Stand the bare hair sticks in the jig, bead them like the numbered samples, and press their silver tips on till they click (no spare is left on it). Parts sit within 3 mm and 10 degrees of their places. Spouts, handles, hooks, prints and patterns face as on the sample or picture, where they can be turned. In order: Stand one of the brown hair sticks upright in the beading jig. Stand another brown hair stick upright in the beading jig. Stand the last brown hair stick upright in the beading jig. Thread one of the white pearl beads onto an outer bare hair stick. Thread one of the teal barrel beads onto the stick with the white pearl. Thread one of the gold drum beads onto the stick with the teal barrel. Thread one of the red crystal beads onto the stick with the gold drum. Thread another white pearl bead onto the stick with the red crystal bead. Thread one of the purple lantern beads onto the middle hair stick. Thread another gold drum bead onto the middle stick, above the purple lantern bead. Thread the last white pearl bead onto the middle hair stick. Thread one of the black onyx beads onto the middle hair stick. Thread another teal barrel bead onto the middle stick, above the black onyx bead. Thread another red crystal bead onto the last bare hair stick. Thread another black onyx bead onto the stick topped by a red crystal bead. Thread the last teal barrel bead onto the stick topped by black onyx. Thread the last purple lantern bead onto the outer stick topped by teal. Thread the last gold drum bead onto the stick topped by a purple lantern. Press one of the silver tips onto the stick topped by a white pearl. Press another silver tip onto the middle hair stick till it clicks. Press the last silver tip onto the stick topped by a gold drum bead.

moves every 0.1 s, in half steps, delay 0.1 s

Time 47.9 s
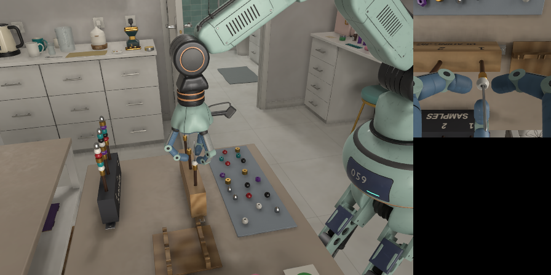C529 R492603411501600500467500406026t500479632i518510632m482510632e568504429

R504418511
R505428522500498500500
R508452547500496500500
R513478574501494498500
R518494599501492498500
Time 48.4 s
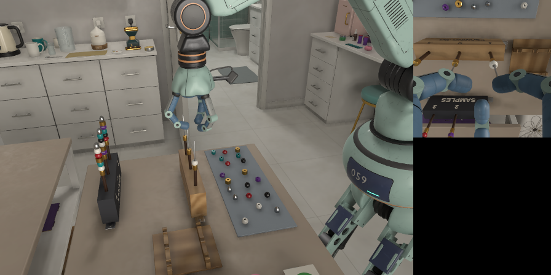C529 R494586419500600500469500405027t500479633i518511633m482510633e575497433

R521504614500490500500
R522514620500488500500
R524526621501486498500
R521548611501486498500
R518570599502488501500
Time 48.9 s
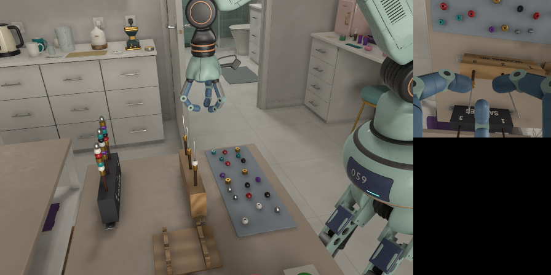C529 R500590450501600499480499402027t500479633i518511633m482510633e579492444

R516592582502488501500
R513604567503488500500
R511612557503488500500
R509612550500490500500
R508608545
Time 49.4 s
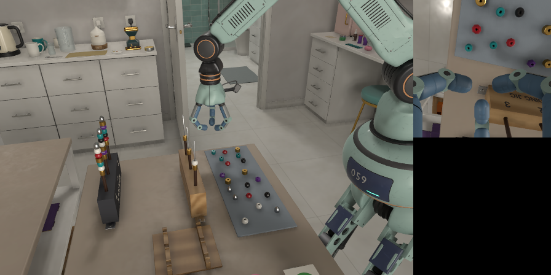C529 R504617470501600500491500400027t500479633i518511633m482510633e571498453

R507594533502498501500
R505570519
R501542506
R500520500
hold
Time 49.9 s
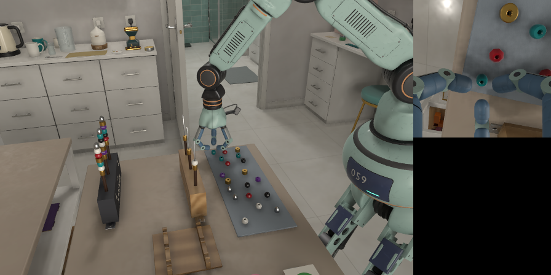C529 R505636477501600500493500400027t500479633i518511633m482510633e561509458

hold
hold
R500510500
R499522502
R499524502
R500520500
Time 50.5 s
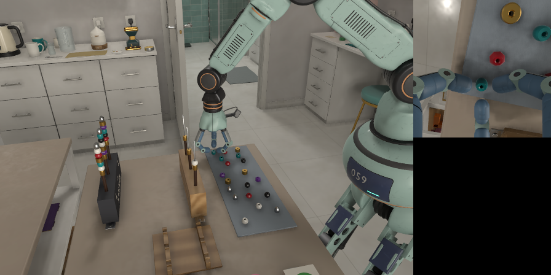C529 R505639477501600500493500400027t500479633i518511633m482510633e560511458

R501514498
R500506500
R500502500
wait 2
Rt500505500i496497500m505498500
hold
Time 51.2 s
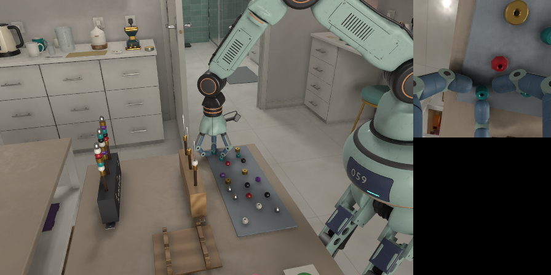C529 R505642477500600500493500400026t500479633i518511633m482510633e559513459

Rt500505500i496497500m505498500
Rt500504500i496497500m504497500
Rt500504500i496498500m504497500
Rt500504500i496498500m504497500
Rt500500499i499499499m501499499
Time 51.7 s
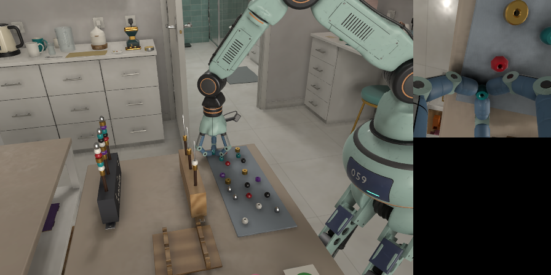C529 R505642477500600500493500400012t500487633i512507633m488507633e559513459

Rt500502498i496498497m504498497
Rt500504496i493496494m507496494
Rt500505496i492496494m508496494
R500496500t500505497i493496495m507496495
R500484500i494497496
R498466496
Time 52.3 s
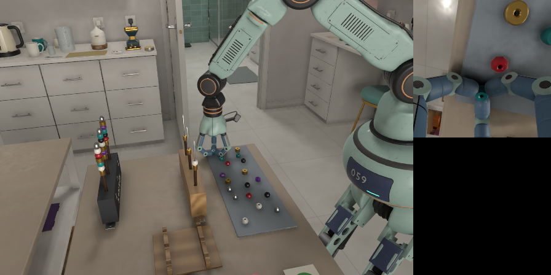C529 R505642477501600500493500400010t500487631i511506631m489506631e559513459

R499444489
R496422476500502500500
R493404464500506500500
R491390454500510500500
R490384448498512499500
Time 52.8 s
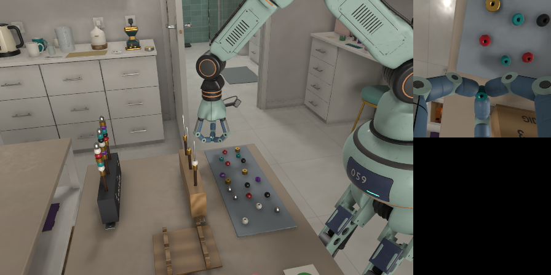C529 R504624472500600500491500400010t500487631i511506631m489506632e567503454

R489388437498514499500
R486398425498516499500
R481416408498518499500
R479436394500516500500
R477456382500514500500
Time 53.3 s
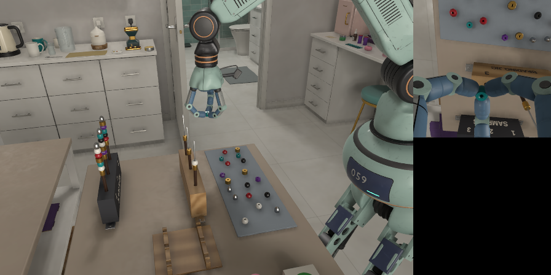C529 R500595452500600500477500403010t500487631i511506631m489506632e578493446

R474476375498512499500
R476490379498510499500
R477492387
R483494409
R489498440
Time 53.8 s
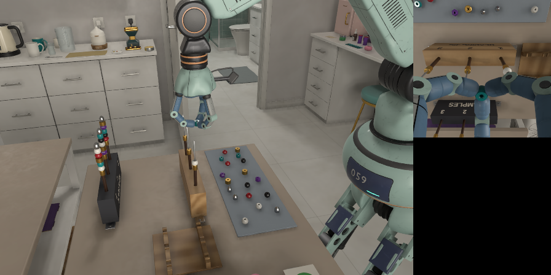C529 R494588420501600501467501406010t500487631i511506631m489506632e575497434

R494498469
hold
R498500499
hold
hold
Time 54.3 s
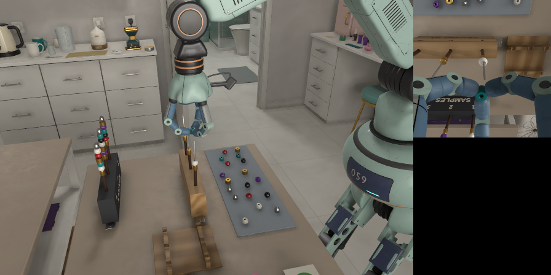C529 R492588411501600500467500406010t500487631i511506631m489506632e573499431

hold
hold
R502504497
R505506494
R504508495
R501510498
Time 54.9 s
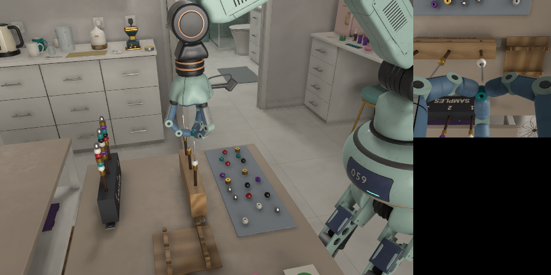C529 R493589410501600500467500406010t500487631i511506631m489506632e573499430

R500512500
R500512500
R500512500
R500512500
R500512500
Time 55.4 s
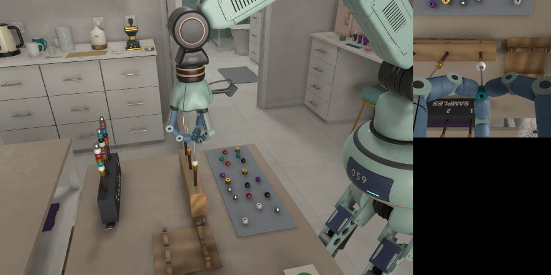C529 R493592410500600500467500406010t500487631i511506631m489506632e572500430

R500510500
R500506500
hold
hold
R498514503
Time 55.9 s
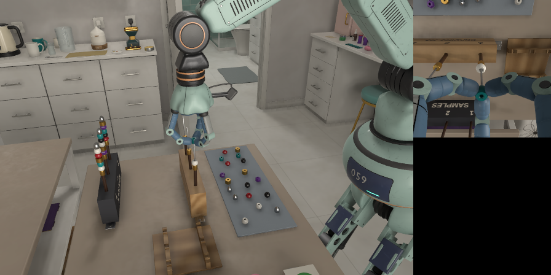C529 R493594410501600500467500406010t500487631i511506631m489506632e572500430

R496528505
R498542503
R499550502
R500542500
R500524500
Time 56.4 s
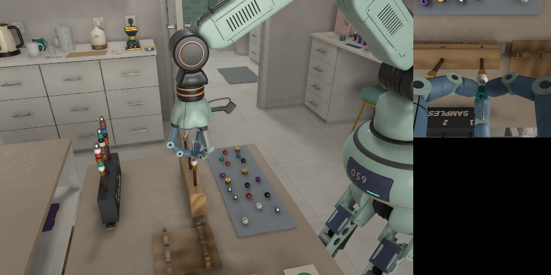C529 R492604411501600500467500406010t500487631i511506631m489506632e569503429

R500510500
hold
hold
Ri494497497m506495496
hold
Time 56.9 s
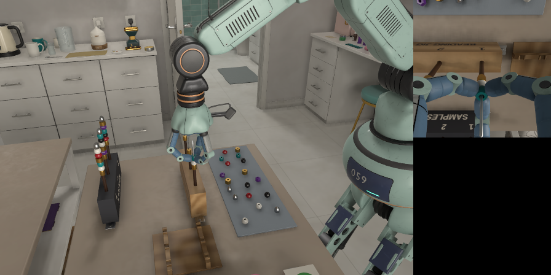C529 R492606411501600500467500406010t500487631i511506631m489506632e568504429

Rt500503498i495498498m505496497
Rt500501499i498499499m502499499
R500502500t500499500i501500500m500501500
Rt500497500i503501500m498502500
R500502500t500495499i504503499m496503499
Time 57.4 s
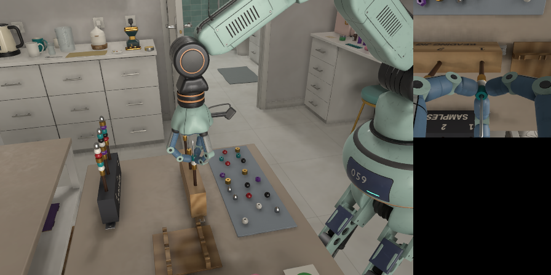C529 R492606411500600500467500406012t500486632i512506632m488507632e568504429

R500500500t500493500i506504500m494504500
R500494500t500495501
R500482500t500498501i503502501
R500470500
R500444500
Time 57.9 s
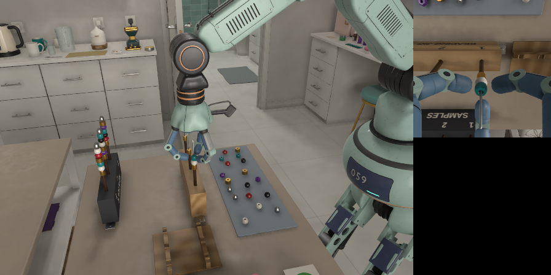C529 R492603411501600500467500406026t500479632i518510632m482511632e568504429

R502422501
R511426512
R523440526
R539470547
R554496561
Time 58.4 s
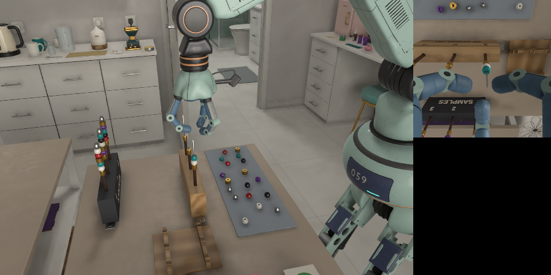C529 R496586415500600500467500406026t500479632i518510632m482511632e575497432

R557530563
R551560558
R541590548
R531610538
R526622528
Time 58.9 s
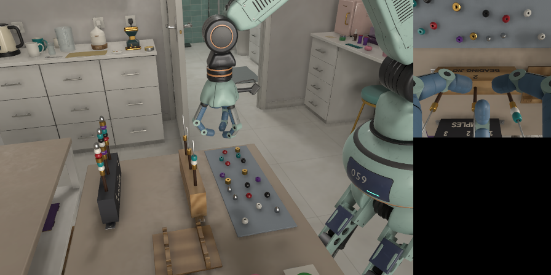C529 R509601430500600500467500406026t500479632i518510632m482511632e582490437

R520626523
R515616517
R513604513
R508572509
R505544504
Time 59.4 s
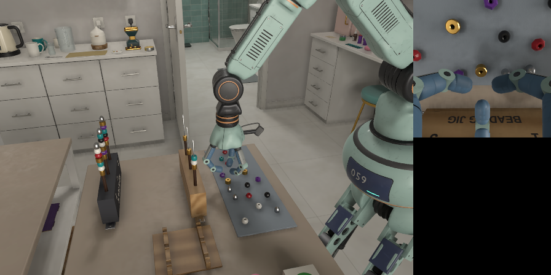C529 R514632436501600500467500406026t500479632i518510632m482511632e569501438

R502520501
R498506499
hold
hold
R500512500
R503524500
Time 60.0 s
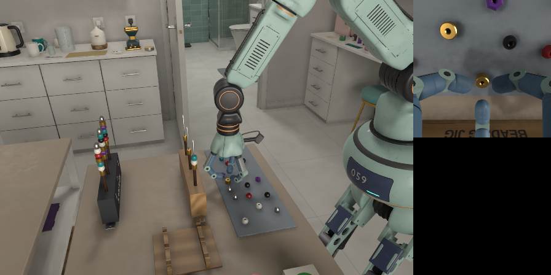C529 R514636436501600500467500406026t500479632i518510632m482511632e566504438

R501526498
R500520500
R500514500
hold
R500502500
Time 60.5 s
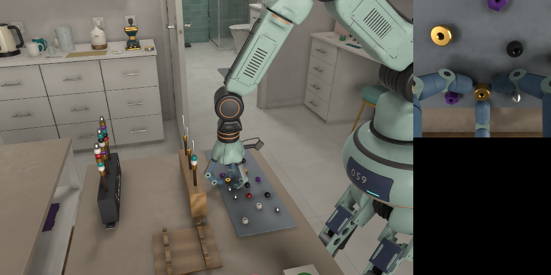C529 R515642436501600500467500406026t500479632i518510632m482511632e563507437

hold
Rt500500501m500500501
hold
Rt500505501i496498501m504497501
hold
Ri496498500m504497500
Rt500504500i496497500m504497500
R500504500t500504500i496497500m504497500
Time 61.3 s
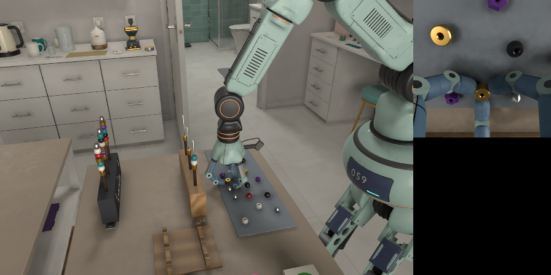C529 R515642436500600500467500406017t500484633i514508633m486508633e563507437

Rt500501500i498499500m502499500
Rt500500499i497499498m503499498
Rt500503497i494497496m506497496
R500502500t500505496i492496494m508496494
R500492500i493496495
R498478499
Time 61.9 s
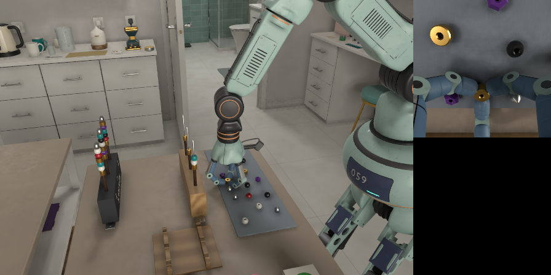C529 R515642436500600500467500406012t500486632i512507632m488507632e563507437

R495456493t500504498m507496496
R490436487
R482416478
R472398470
R469388465
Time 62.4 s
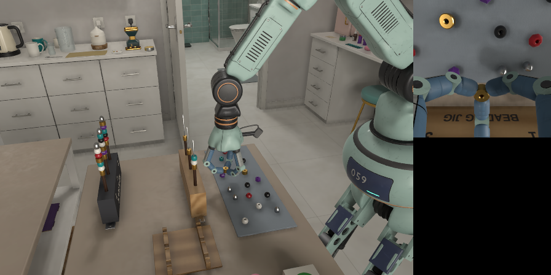C529 R512628433500600500467500406012t500486632i512506631m488507632e570500437

R466386460
R459388455
R454396448
R449414442
R448436443
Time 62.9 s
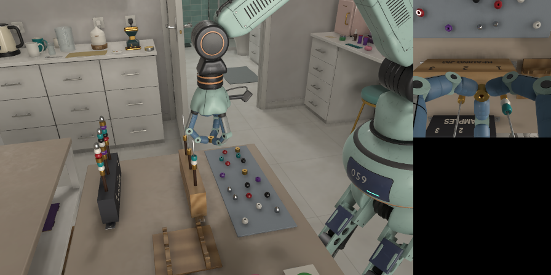C529 R502597421500600500467500406012t500486632i512506631m488507632e578494434

R459464455
R472484470
R486494486500500500500
R495500496
hold
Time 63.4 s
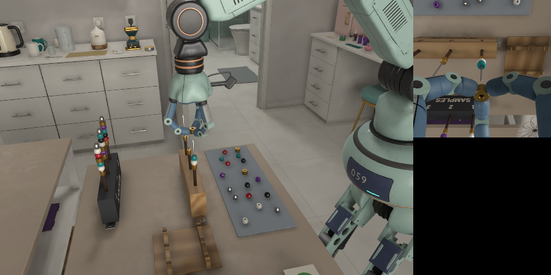C529 R492587411501600500467501406012t500486632i512506631m488506632e573499430

R500500500
R500500500
R500502500
R499506502499500502500
R500510503
R500510503
R500510500
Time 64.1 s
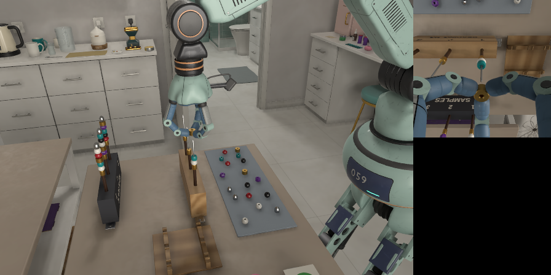C529 R492589411500600500467500406012t500486632i512506631m488507632e573499431

R498512499
R500512500
R500512500
R500510500
R500512500
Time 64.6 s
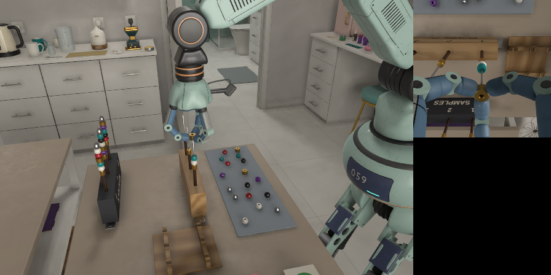C529 R492592411500600500467500406012t500486632i512506631m488506632e572500430

hold
R500504500
hold
Ri494498497m507495495
hold
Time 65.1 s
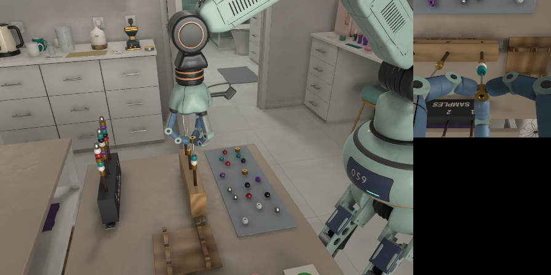C529 R492594411500600500467500406012t500486632i512506631m488506632e571500430

R500506500
R501516498
R503526500501500498500
R503536500
R500534500
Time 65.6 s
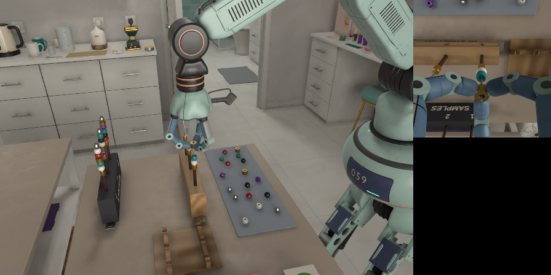C529 R492598411501600500467501406012t500486632i512507632m488506632e571501430

R500522500
R500512500
hold
hold
Ri494497496m507496495
R500500500t500502499i497498498m503498498
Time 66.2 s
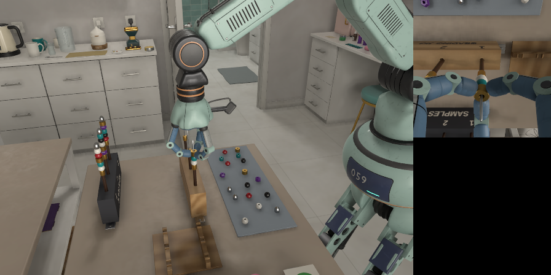C529 R492602411501600500467501406012t500486632i512507632m488506632e569503429

R500502500t500499500i501500500m500500501
R500504500t500498500i502501500m498501500
Rt500496500i504502500m496502500
R500498500t500495500i505503500m495503499
R500494500m496503500
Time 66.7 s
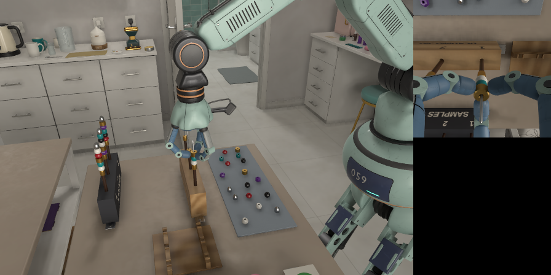C529 R492603411501600500467501406019t500482632i515508632m485508632e569503429

R500482500
R500468500
R503444502
R504428508
R513436526500498500500
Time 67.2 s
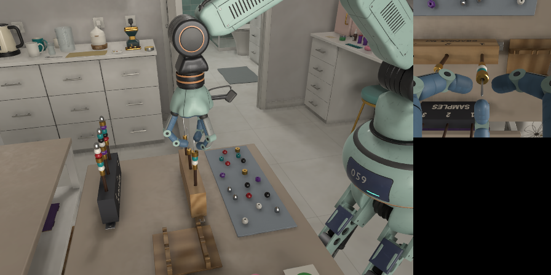C529 R493593411501600500467501406026t500479632i518510632m482510632e571501430

R524460547500496500500
R534490573500494500500
R543518593500494500500
R545552597500492500500
R542576592501488498500
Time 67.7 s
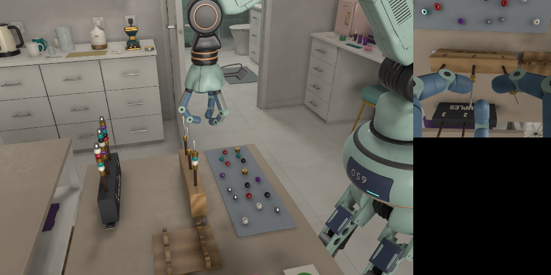C529 R501589429500600500472500404026t500479632i518510632m482510632e580492437

R538594581501488498500
R535606574500488500500i500500501
R532608569500490500500
R532610566502492501500
R526606557502494501500
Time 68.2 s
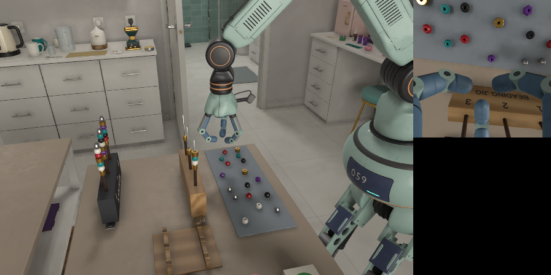C529 R512617451500600499482499402026t500479632i518510633m482510632e576494444

R521594545
R513570528
R506546512
R502522501
R500506500500498500500
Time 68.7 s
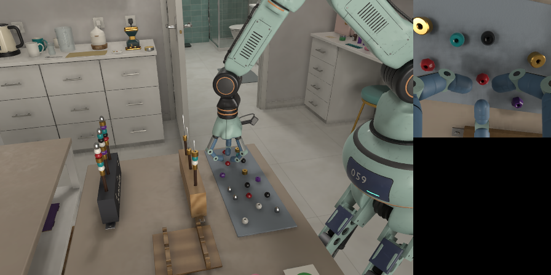C529 R516637459500600499484499401026t500479632i518510633m482510632e566503449

R500500500
hold
R500500500
R501510498
R503522500503500500500
R502524501
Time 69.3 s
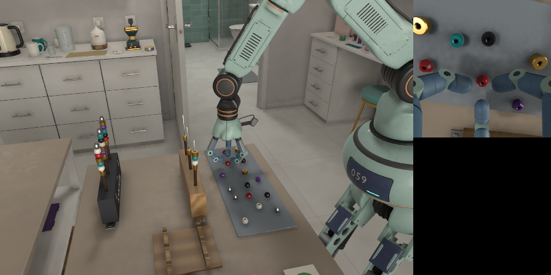C529 R516638459500600499485499401026t500479632i518510633m482510632e565504449

R500520500500500500500
R500514500
R500508500
hold
hold
